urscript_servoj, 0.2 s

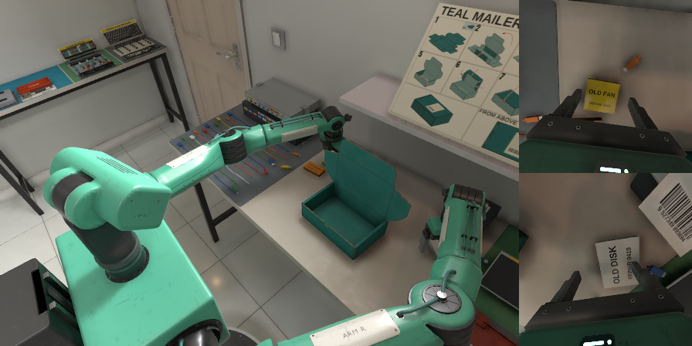R joints 92 24 -106 49 101 -80 -32, 791 -265 36, -1 -1 -100, 82 -57 0, 96. L joints 82 15 -76 37 72 -81 20, 853 219 38, 18 0 -98, -3 -100 -1, 88. Torso joints 591. Base. Camera 116 -423 895, 37 62 -69, 80 -59 -10
servoj([1.6091, 0.4110, -1.8459, 0.8481, 1.7631, -1.4049, -0.5526]) # right
rq_move(32) # right
servoj([1.4265, 0.2576, -1.3236, 0.6460, 1.2485, -1.4155, 0.3405]) # left
rq_move(50) # left
set_torso([0.591])
set_base([0.000, 0.000, 0.0000])

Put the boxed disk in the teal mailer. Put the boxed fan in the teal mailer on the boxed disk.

servoj([1.6104, 0.4123, -1.8455, 0.8520, 1.7627, -1.4054, -0.5498]) # right
servoj([1.4247, 0.2675, -1.3233, 0.6682, 1.2474, -1.4196, 0.3522]) # left
set_base([0.000, 0.000, -0.0001])
